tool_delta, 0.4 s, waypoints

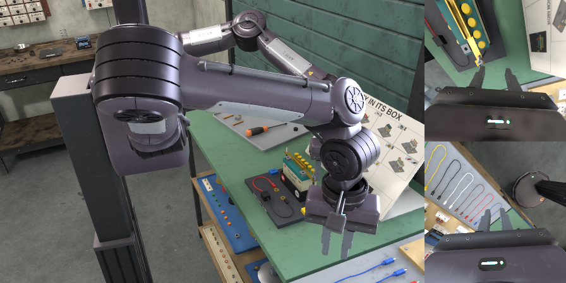R 178 521 449, -1 100 1, -94 -1 34, 21. L 285 674 853, 0 100 0, 99 0 -10, 46. Base. Camera 814, -4 52 85, 100 8 0

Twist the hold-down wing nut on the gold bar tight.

R499500500 L514478500500500500501 B500500500
